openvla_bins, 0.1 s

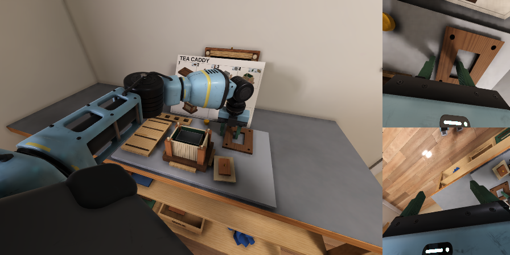R 301 102 114, 0 77 64, -77 -41 50, 110. L 163 30 626, 0 77 64, 95 21 -25, 52. Head 40 39. Camera 1291, 0 -77 -64

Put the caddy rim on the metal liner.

128 128 128 128 128 128 255 128 128 128 128 128 128 27 128 128
